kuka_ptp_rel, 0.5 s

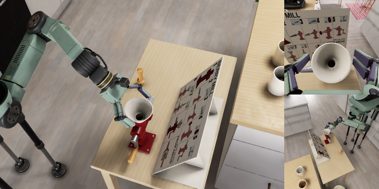R joints -84 107 64 121 87 61 -35, 742 70 239, 72 -18 -67, -24 -97 0, 117. Torso joints 594. Base. Camera 929 -491 1178, -17 55 -82, 97 22 -5

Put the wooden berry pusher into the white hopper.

PTP_REL {A1 -8.73, A2 0.37, A3 -9.06, A4 2.49, A5 -7.79, A6 5.91, A7 0.36}
